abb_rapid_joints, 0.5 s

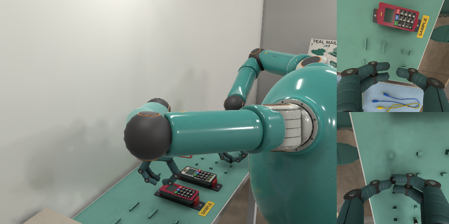R joints 80 60 -93 135 -112 71 -83, 278 -157 827, 0 1 -100, 100 -2 0, 3, tips 0 -11 130, 12 10 131, -12 7 130. L joints 88 81 -82 129 -87 76 -106, 347 249 941, -1 0 -100, -99 -14 1, 12, tips 0 15 130, 12 -14 130, -12 -14 130. Torso joints 481. Base. Camera -147 1015 1555, 48 -79 -39, -86 -51 -2
T_ROB_R: MoveAbsJ [79.5,59.9,-92.8,135.3,-112.3,71.3,-83.0], vmax, fine, tool0;
T_ROB_R: g_MoveTo 2.7;
T_ROB_R: Set_thumb [0.0,-11.3,129.7];
T_ROB_R: Set_index [11.5,10.0,131.4];
T_ROB_R: Set_middle [-11.5,7.1,129.9];
T_ROB_L: MoveAbsJ [87.5,81.3,-81.8,129.3,-87.4,76.3,-105.5], vmax, fine, tool0;
T_ROB_L: g_MoveTo 11.9;
T_ROB_L: Set_thumb [0.0,15.1,129.6];
T_ROB_L: Set_index [11.5,-13.9,130.4];
T_ROB_L: Set_middle [-11.5,-14.0,130.3];
Set_torso [480.8];
Set_base [0.0,0.0,0.0];

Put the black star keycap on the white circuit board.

T_ROB_R: MoveAbsJ [86.5,40.6,-86.3,126.0,-103.6,78.7,-70.9], vmax, fine, tool0;
T_ROB_R: g_MoveTo 0.2;
T_ROB_R: Set_thumb [0.0,-9.1,128.4];
T_ROB_R: Set_index [11.5,6.0,129.4];
T_ROB_R: Set_middle [-11.5,8.0,129.8];
T_ROB_L: g_MoveTo 11.4;
T_ROB_L: Set_thumb [0.0,15.9,129.7];
T_ROB_L: Set_index [11.5,-14.4,130.5];
T_ROB_L: Set_middle [-11.5,-13.5,130.2];
